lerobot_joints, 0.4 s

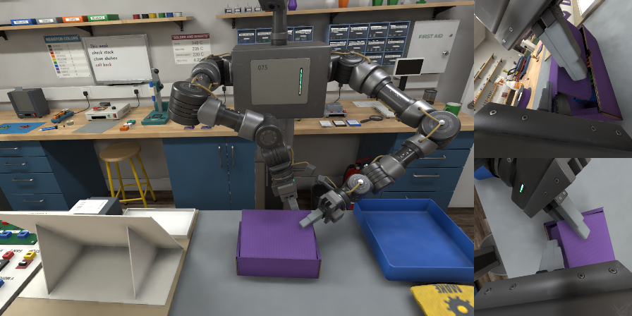R joints 89 7 -111 102 -51 -18 93, 491 38 116, 21 33 -92, 98 -7 19, 0. L joints 63 39 -113 102 21 -8 -7, 545 53 116, 50 -82 -28, -43 5 -90, 7. Torso joints 893. Base. Camera 1164 -74 673, -88 -9 -47, -7 100 -5
{"right_j1.pos": 89.4, "right_j2.pos": 6.5, "right_j3.pos": -110.7, "right_j4.pos": 101.9, "right_j5.pos": -50.5, "right_j6.pos": -18.0, "right_j7.pos": 93.0, "right_grip.pos": 0, "left_j1.pos": 63.2, "left_j2.pos": 38.5, "left_j3.pos": -112.6, "left_j4.pos": 102.4, "left_j5.pos": 21.2, "left_j6.pos": -8.0, "left_j7.pos": -7.2, "left_grip.pos": 6, "t1.pos": 893.0, "forward.pos": 0.0, "left.pos": 0.0, "turn_left.pos": 0.0}

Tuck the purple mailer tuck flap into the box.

{"right_j1.pos": 86.9, "right_j2.pos": 6.5, "right_j3.pos": -111.8, "right_j4.pos": 101.2, "right_j5.pos": -49.1, "right_j6.pos": -20.5, "right_j7.pos": 91.5, "right_grip.pos": 0, "left_j1.pos": 58.1, "left_j2.pos": 37.5, "left_j3.pos": -112.8, "left_j4.pos": 99.1, "left_j5.pos": 28.8, "left_j6.pos": -4.1, "left_j7.pos": -17.8, "left_grip.pos": 0, "t1.pos": 893.0, "forward.pos": -0.1, "left.pos": 0.0, "turn_left.pos": 0.0}
